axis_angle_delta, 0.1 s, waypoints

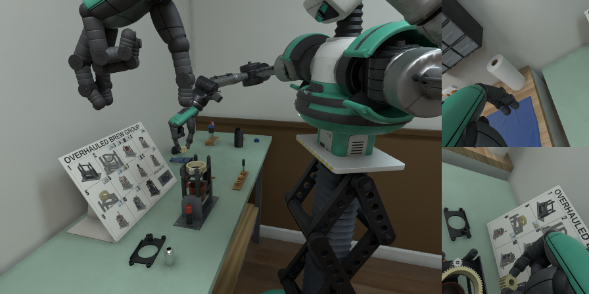R 456 -143 241, 2 3 -100, 89 45 3, 7, tips 16 32 124, 16 61 125, 7 45 63, -10 43 56, -22 41 51. L 459 416 504, 0 -1 -100, -98 18 0, 80, tips 15 1 124, 24 -94 126, 7 -95 126, -10 -40 66, -22 -39 59. Base. Camera 397 722 551, -8 -94 -35, -100 9 -2

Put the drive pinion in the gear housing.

right position: -2.8 -0.7 -0.3; rotation: 0.00 0.00 -1.00 14.1; gripper: 0.0; thumb: 0.1 0.9 -0.2; index: 0.1 -0.9 -0.2; middle: 0.0 0.0 0.0; ring: 0.0 0.0 0.0; little: 0.1 -0.1 0.1
left position: 0.0 0.0 0.0; gripper: 8.1; thumb: 0.0 0.0 0.0; index: 0.0 0.0 0.0; middle: 0.0 0.0 0.0; ring: 0.0 0.0 0.0; little: 0.0 0.0 0.0
base: 0.0 0.0 0.0
